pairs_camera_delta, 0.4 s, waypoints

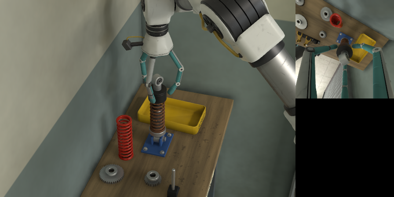R 28 -17 1415, 2 78 62, 37 -58 73, 58, tips 0 -35 198, 31 18 199, -30 18 199. Base. Camera 1068, -1 -78 -62

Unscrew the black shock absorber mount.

position x=-1 y=+0 z=+0 rotation rx=+0.8 ry=+38.4 rz=+30.2 grip=+2 thumb thumb_x=+0 thumb_y=-1 thumb_z=+1 index index_x=+0 index_y=+0 index_z=+0 middle middle_x=-1 middle_y=+0 middle_z=+0 | base forward=+0 left=+0 turn_left=+0.0
